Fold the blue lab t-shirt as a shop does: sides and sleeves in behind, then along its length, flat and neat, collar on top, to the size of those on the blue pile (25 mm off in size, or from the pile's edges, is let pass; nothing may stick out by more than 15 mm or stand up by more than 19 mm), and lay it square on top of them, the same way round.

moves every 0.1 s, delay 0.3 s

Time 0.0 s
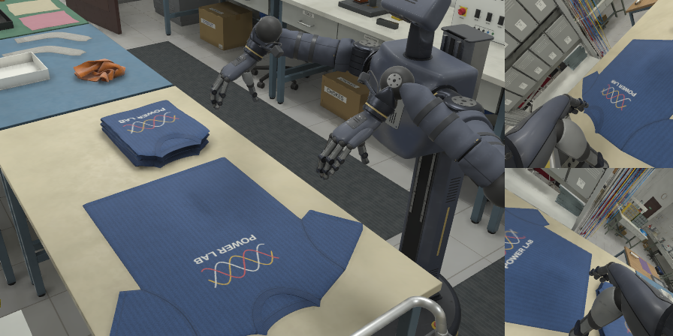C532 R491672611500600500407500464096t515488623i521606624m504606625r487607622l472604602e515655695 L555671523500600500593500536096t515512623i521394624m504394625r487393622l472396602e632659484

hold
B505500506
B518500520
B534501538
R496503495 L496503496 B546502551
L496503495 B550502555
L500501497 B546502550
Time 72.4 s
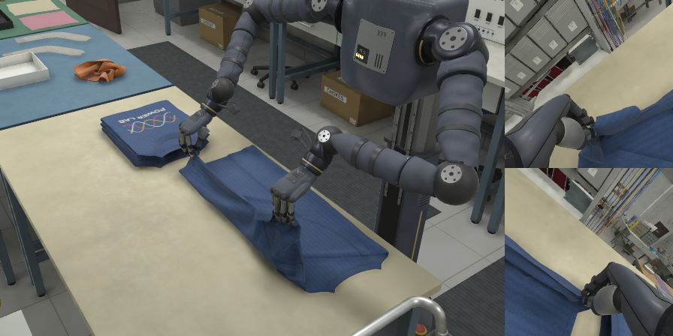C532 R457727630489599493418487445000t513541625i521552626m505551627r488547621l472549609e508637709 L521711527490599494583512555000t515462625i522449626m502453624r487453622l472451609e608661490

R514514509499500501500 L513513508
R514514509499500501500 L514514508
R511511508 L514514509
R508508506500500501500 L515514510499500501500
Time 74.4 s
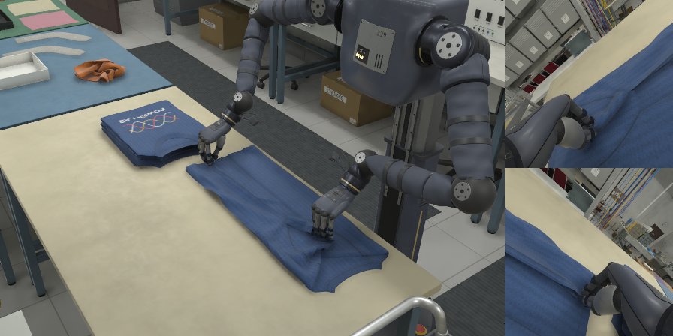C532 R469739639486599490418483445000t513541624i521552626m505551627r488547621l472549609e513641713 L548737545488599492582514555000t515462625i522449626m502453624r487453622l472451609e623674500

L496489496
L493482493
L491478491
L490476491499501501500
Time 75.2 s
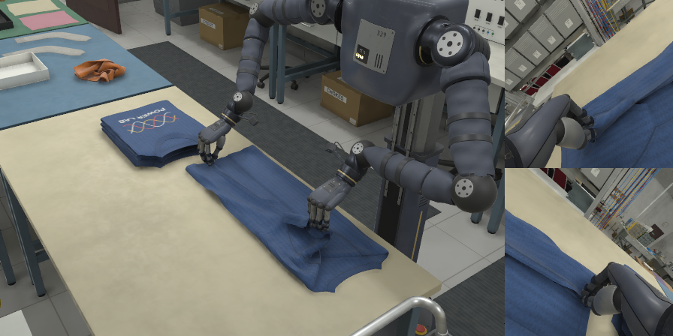C532 R469739639486599490418483445000t513541624i521552626m505551627r488547621l472549609e513640713 L544726541487599492583515554000t515462625i522449626m502453624r487453622l472451609e622671496

L495486495
L497492497
hold
hold
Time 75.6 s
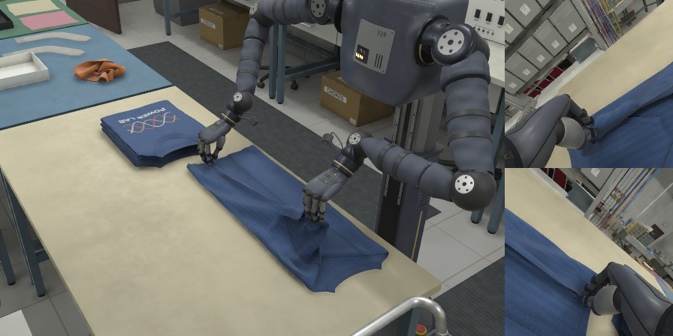C532 R469739638486599490418483445000t513541624i521552626m505551627r488547621l472549609e513641713 L540717537486599491582516554000t515462625i522449626m502453624r487453622l472451609e619667493

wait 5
L502502502
L504505503
L507507504500500501500
R500500501 L508509505
L511511506
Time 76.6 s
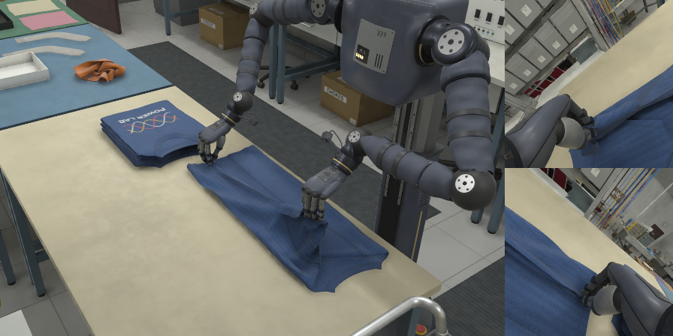C532 R469739639486599490418483445000t513541624i521552626m505551627r488547621l472549609e513640713 L540717537486599491582516554000t515462625i522449626m502453624r487453622l472451609e619666492

R501500501500500501500 L512514507499500500500
R501500501 L513515508
R501500501 L513515508e505505505
R500500501 L512515508e504504504
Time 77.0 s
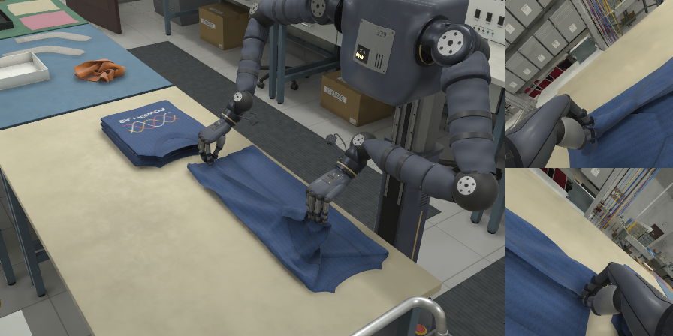C532 R469739639486599490418483445000t513541624i521552626m505551627r488547621l472549609e513640713 L544721539486599491582517554000t515462625i522449626m502453624r487453622l472451609e621668494

R501500501 L512516508e505506505
L512516508e506506506
R501500501 L512515508e506506506
L510513507e505505505
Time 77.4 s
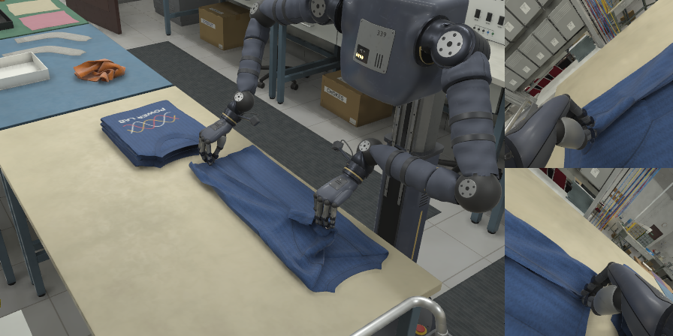C532 R469739639485598490418482445000t513541624i521552626m505551627r488547621l472549609e513640713 L549727543485598490582518554000t515462625i522449626m502453624r487453622l472451609e624671496

L508512505e504504505
R501500500 L506509503e503503503
L504506503e502502502
L503503502
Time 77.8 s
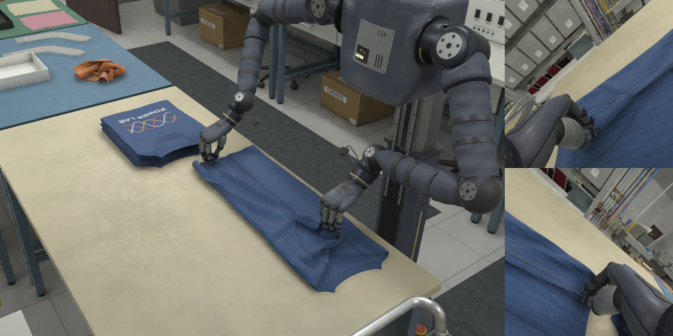C532 R470739639485598490418482445000t513541624i521552626m505551627r488547621l472549609e513640713 L554734546485598490582518554000t515462625i522449626m502453624r487453622l472451609e626673499

hold
hold
L500500499
hold
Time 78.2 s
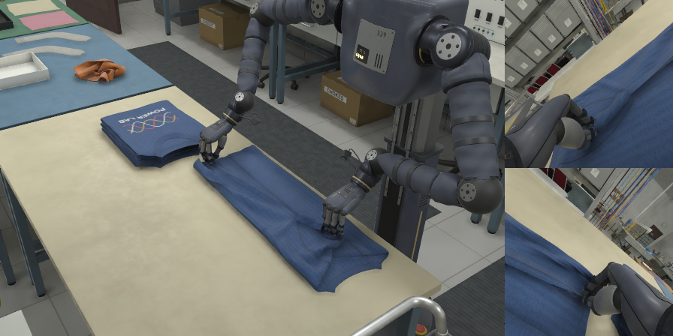C532 R470739639485598490418482445000t513541624i521552626m505551627r488547621l472549609e513640713 L556736547485598490582518554000t515462625i522449626m502453624r487453622l472451609e627674500

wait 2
L500499500
R501498501 L499495500
R502495502 L499490501
R503491502 L498485501
R503488501 L496480500
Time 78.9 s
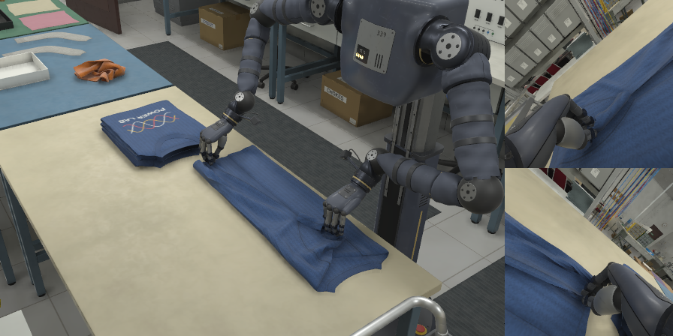C532 R470739639485598490418482445000t513541624i521552626m505551627r488547621l472549609e513640713 L556736547486598490582517554000t515462625i522449626m502453624r487453622l472451609e627674500

R502485501 L494474499e493496495
R501482501 L492470498e491495494
R500481500500501499500 L490469496e491494494
R500481499 L489470494e490493493
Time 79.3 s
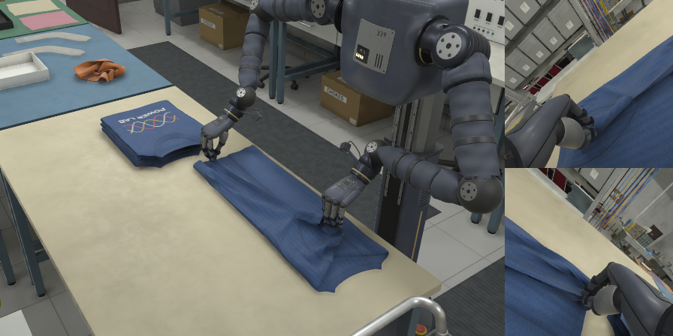C532 R471735640485598490418482445000t513541624i521552626m505551627r488547621l472549609e513637714 L554729547485598490582517554000t515462625i522449626m502453624r487453622l472451609e627674499

R498481498500500499500 L488470492501499500500e489492492
R495482497 L486471491501499499500e488491492
R493482495501500499500 L484473489e487490492
R492484494 L482475488501500499500
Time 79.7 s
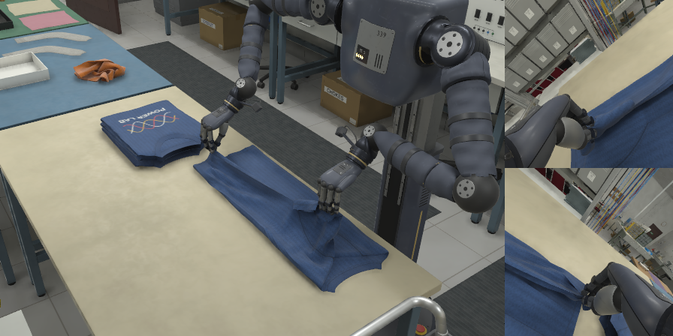C532 R471727640486599491417483446000t513541624i521552626m505551627r488547621l472549609e512630716 L550716545486598490582517554000t515462625i522449626m502453624r487453622l472451609e623671496

R491485493501500499500 L480478487501500499500
R489486493501500498500 L478480486501500498500
R488486492 L477482484
R487488491501499498500 L476484483501500499500
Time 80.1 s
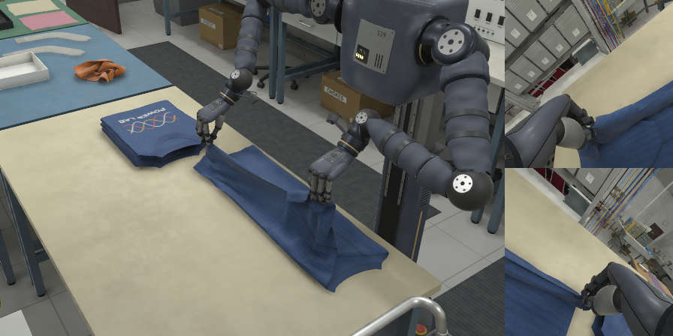C532 R468720638487599492417485446000t513541624i521552626m505551627r488547621l472549609e512625716 L543704541487599492582515555000t515462625i522449626m502453624r487453622l472451609e617667493

R485489490 L475486483501500499500e486486492
R484490490501500499500 L474488482501500498500
R484493489501500498500 L473491482501500498500
R484495489501500498500 L473494482
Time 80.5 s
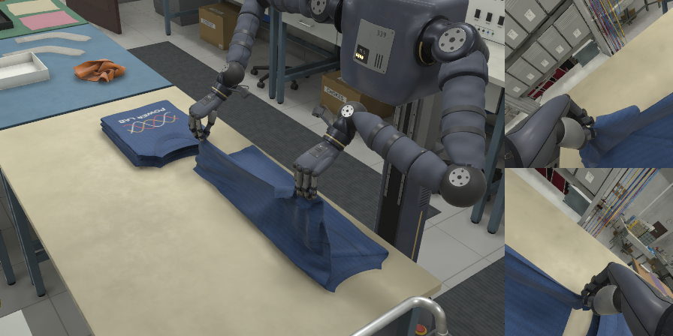C532 R463714635490599493417488445000t513541624i521552626m505551627r488547621l472549609e511625715 L533697534490599493582512555000t515462625i522449626m502453624r487453622l472451609e612662490

R483497489502500498500 L473497481502500498500
R482499489502500498500 L473500481502500498500
R482501488502500498500 L472503481502500498500
R482502487502500498500 L472505481502500498500e486493500
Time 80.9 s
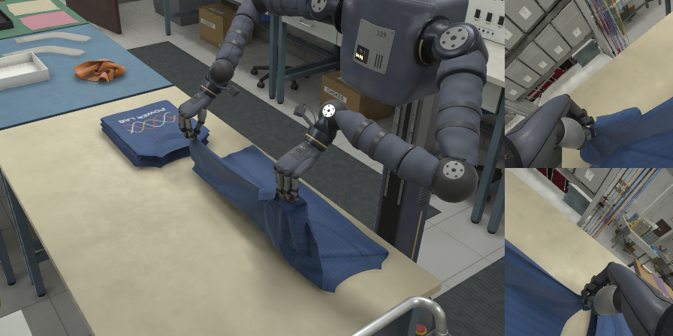C532 R456711630493600495417491445000t513541624i521552626m505551627r488547621l472549609e509628713 L521694526492600495583509555000t515462625i522449626m502453624r487453622l472451609e606658488

R483502488502500497500 L473506482502500498500
R483502488 L474507482501500498500
R483503488501500498500 L474509482501500498500
R483504488 L474510483501500498500
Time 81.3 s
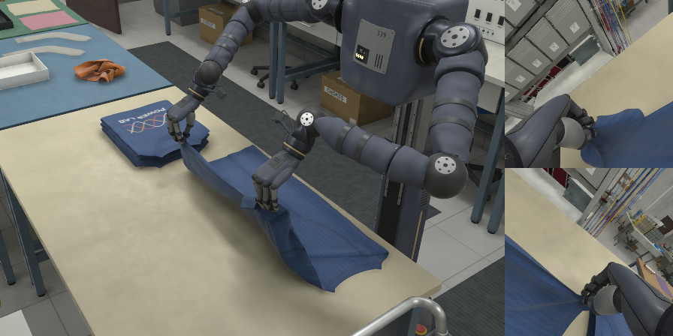C532 R448712625497600498417496445000t513541624i521552626m505551627r488547621l472549609e505635708 L509695518496600498583504556000t515462625i522449626m502453624r487453622l472451609e600655488

R483506488501500499500 L475513484
R483509489 L476516485
R484511490 L477518486
R485512491 L478520487
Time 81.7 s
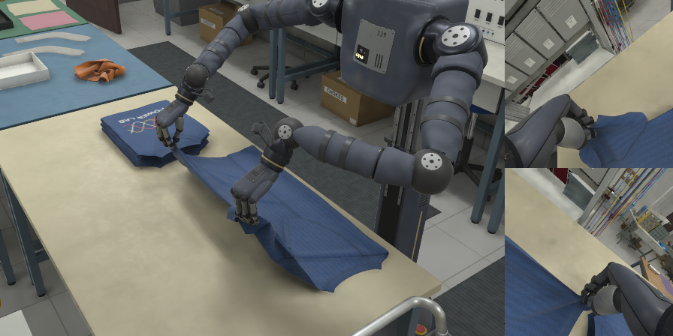C532 R441713620500600499417499445000t513541624i521552626m505551627r488547621l472549609e501641701 L498699511500600500583500556000t515462625i522449626m502453624r487453622l472451609e593655490

R487514491e494509484 L480522488e486502509
R487515491 L482524489
R488517492 L484526489
R489518493 L486528490
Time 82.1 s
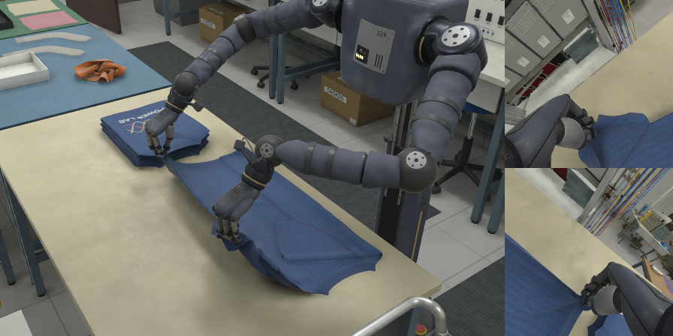C532 R434718616501600500417500445000t513541624i521552626m505551627r488547621l472549609e498647694 L488708505500600500583500556000t515462625i522449626m502453624r487453622l472451609e587656495

R491519494 L488529491
R492519494 L489529493
R493520495 L490530494
R494520496 L492530495
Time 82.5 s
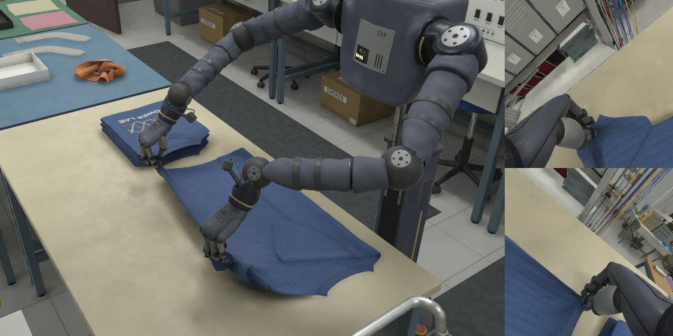C532 R429726612500600500417500445000t513541624i521552626m505551627r488547621l472549609e496651687 L481719501500600500583500556000t515462625i522449626m502453624r487453622l472451609e581658500

R495519497 L494528496
R497516498 L496523497
R498511498 L498516498
R499508499 L499511499
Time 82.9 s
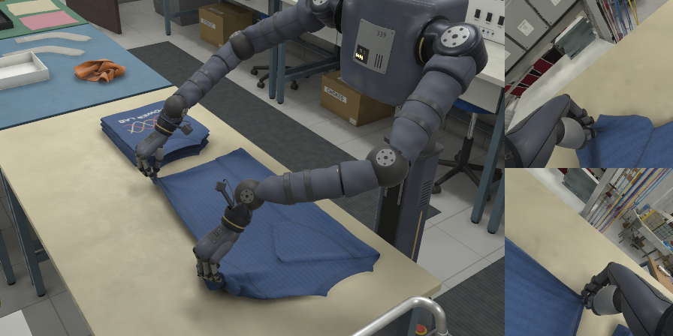C532 R426735610500600500417500445000t513541624i521552626m505551627r488547621l472549609e495656680 L477733498500600500583500556000t515462625i522449626m502453624r487453622l472451609e576661507

L500506500
hold
R500500500 L500500500
hold
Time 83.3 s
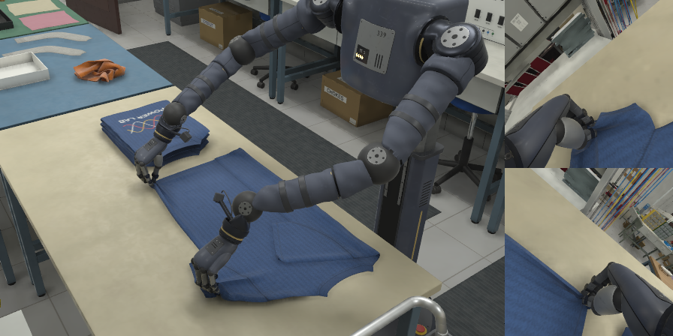C532 R425739610500600500417500445000t513541624i521552626m505551627r488547621l472549609e496658676 L476739498500600500583500556000t515462625i522449626m502453624r487453622l472451609e572663512

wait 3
R501498500 L501496501
R502496501500500501500 L502492502500500501500
R502493502499500501500 L505488502e509497487
R503491503499500502500 L507485504499500501500
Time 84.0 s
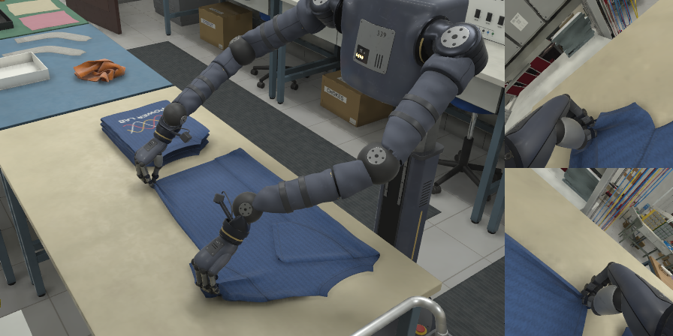C532 R425739609500600500417500445000t513541624i521552626m505551627r488547621l472549609e496658676 L476739498500600500583500556000t515462624i522449626m502453624r487453622l472451609e572663512

R504489502499500502500 L509481506499501502500
R506488503499500502500 L511479508499501502500
R507488505498500502500 L513478508499500502500
R507489505498500502500 L514479510499500502500
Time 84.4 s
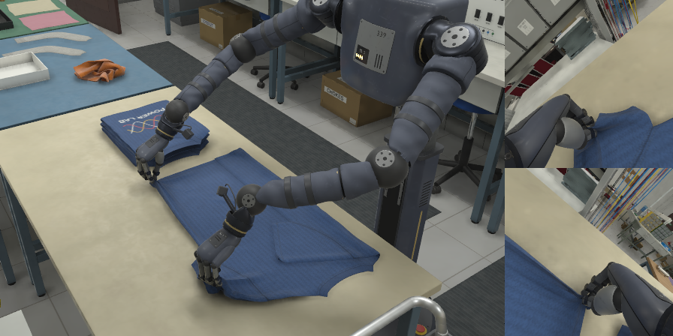C532 R426736610498600499417498445000t513541624i521552626m505551627r488547621l472549609e496658679 L478734499498600499583503555000t515462624i522449626m502453624r487453622l472451609e576662508

R507489505499500502500 L515480510499500502500
R508490505499500502500 L516481510
R508491505 L517482511499500501500
R508492506499500501500 L517482511499500502500e514497490
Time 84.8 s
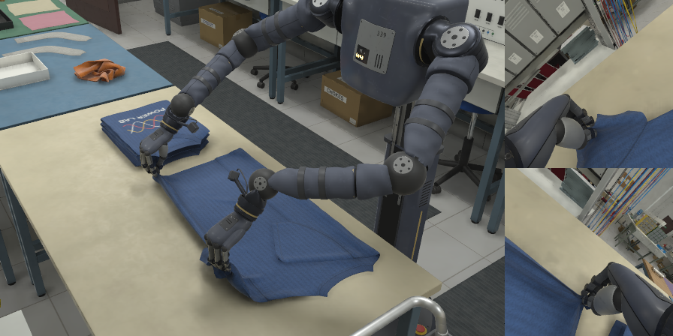C532 R429731612495600496417494445000t513541624i521552626m505551627r488547621l472549609e498656685 L483724503494600497583506555000t515462624i522449626m502453624r487453622l472451609e584662501

R508491506498500502500 L517482512499500502500e513496490
R509492506498500502500 L517483512498500502500
R509492506498500502500 L518484513
R509493506499500502500 L518484512499500502500
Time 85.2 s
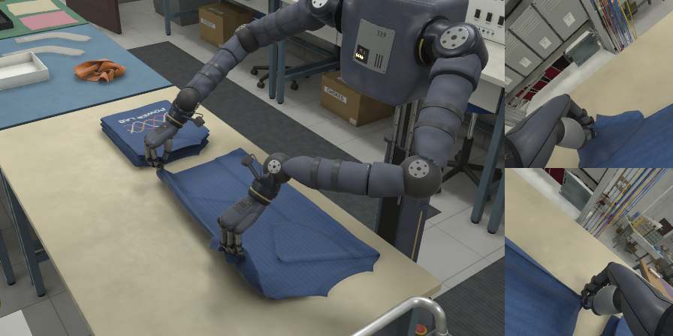C532 R432727614492600495417491445000t513541624i521552626m505551627r488547621l472549609e500654690 L491716507492600495583510555000t515462624i522449626m502453624r487453622l472451609e591662497

R509493506499500503500 L518485512499500502500
R510494506499500503500e505492512 L519486512498500502500
R509495505498500502500 L516487511
R507495504 L513490510499500501500
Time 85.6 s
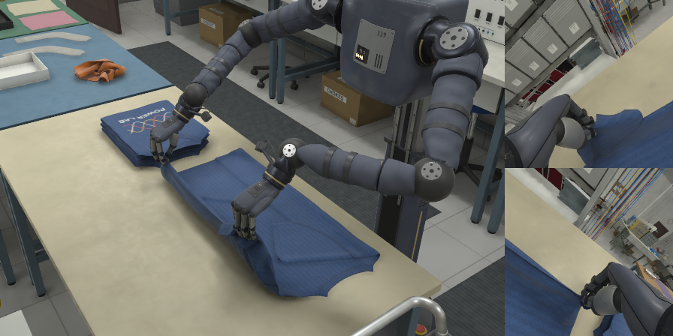C532 R436724617489599493417487446000t513541624i521552626m505551627r488547621l472549609e503652696 L498709513488599493583514555000t515462624i522449626m502453624r487453622l472451609e597662494

R505497504499500501500 L510494508
R503498503 L507496505500500501500
L504498502
hold
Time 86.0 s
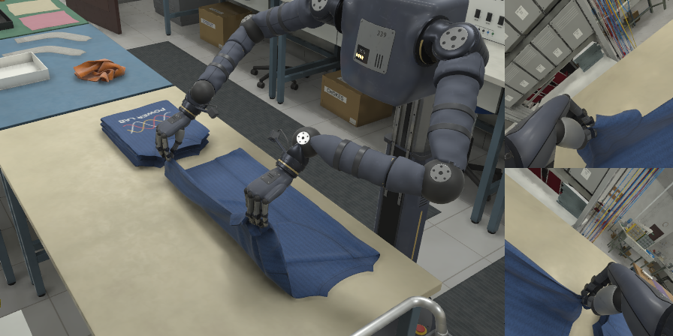C532 R439722619486599491417483446000t513541624i521552626m505551627r488547621l472549609e505649700 L505704517486599491582517555000t515461624i522449626m502453624r487453622l472451609e601662492

hold
hold
hold
hold
hold
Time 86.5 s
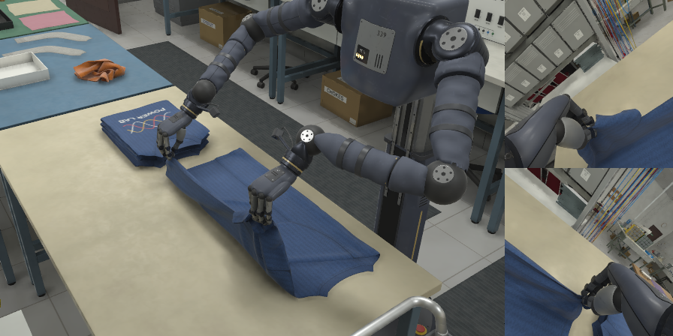C532 R440722619485598490418483446000t513541624i521552626m505551627r488547621l472549609e505648701 L506704518485598491582517555000t515461624i522449626m502453624r487453622l472451609e602662492

R503502502 L502501502
R505504503499500501500 L505504504499501501500
R508506505499500502500 L508507506498501502500e506502500
R510508507499499502500 L510509507498500502500
R512511509498499503500 L513511508498500502500
R514513510498500503500 L515514509498500502500
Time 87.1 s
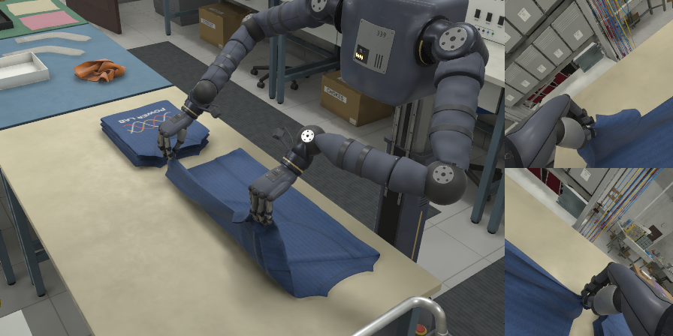C532 R441722620485598490418482446000t513541624i521552626m505551627r488547621l472549609e506649702 L507704519485598490582518554000t515461624i522449626m502453624r487453622l472451609e603663492

R515513510498500503500 L515514510498500503500
R515513510498500503500 L515514510498500503500
R515514509498500504500 L515515510498500503500
R515515509498500504500 L514515510498500503500
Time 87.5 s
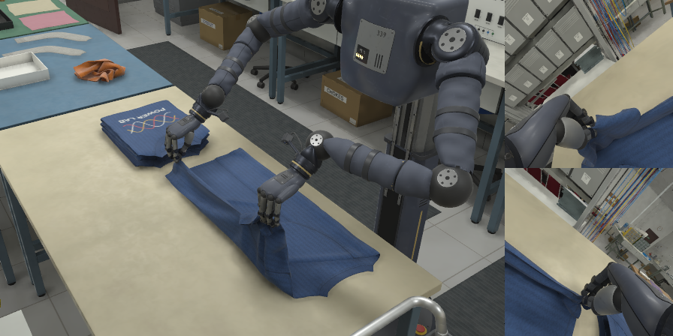C532 R446727623481597488419478446000t513541624i521552626m505551627r488547621l472549609e511651705 L512709522481597487582522553000t515461624i522449626m502453624r487453622l472451609e607665493

R515515509498500503500 L514515510498500504500e510507505
R514514510498500503500 L514515509497500504500
R511511508498500503500 L514515509497500503500
R508507506498500503500 L515516509498500503500
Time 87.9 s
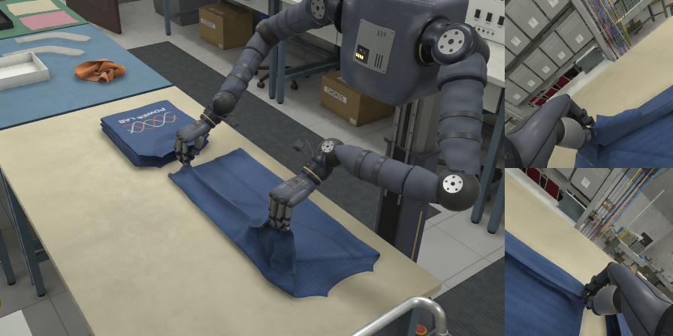C532 R452733627476596485420472447000t513541624i521552626m505551626r488547621l472549609e519656709 L518715526477596485580528552000t515461624i522449626m502453624r487453622l472451609e612669495

R506504504498500503500 L515516510499500503500
R504503503 L514516509499500502500
R502502501 L514516509499500501500
R501501501500500501500 L514516509498500502500e506506506
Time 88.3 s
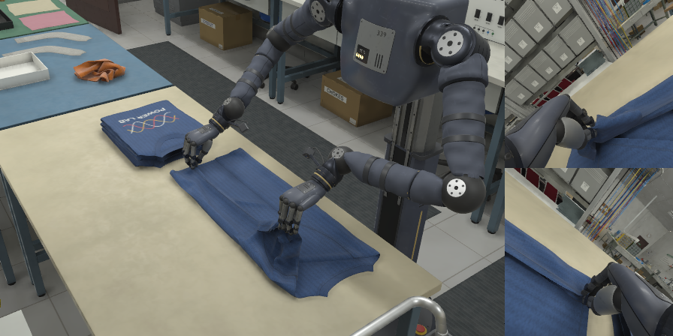C532 R457737630472594482422467448000t513541624i521552626m505551626r488547621l472549609e528661710 L524722530472594481579534551000t515461624i522449626m502453624r487453622l472451609e617673498

R502501501 L513516510
R502501501499500501500 L513516510499500502500
L512514508
L511511507499500501500
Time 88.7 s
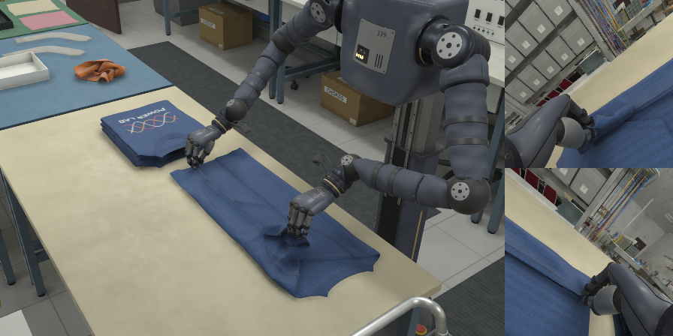C532 R458738631470593481422464448000t513541624i521552626m505551626r488547621l472549609e532663710 L530729534469593479578537551000t515461624i522449626m502453624r487453622l472451609e621676501

R500500500500500501500 L508508505
L505506503
L502503502
L501501501500500501500
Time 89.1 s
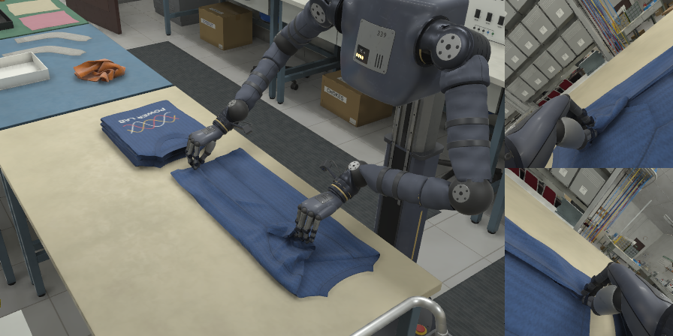C532 R458738631469593480423463449000t513541624i521552626m505551626r488547621l472549609e534664710 L535734538467592478577540550000t515461624i522449626m502453624r487453622l472451609e624678504

hold
hold
hold
hold
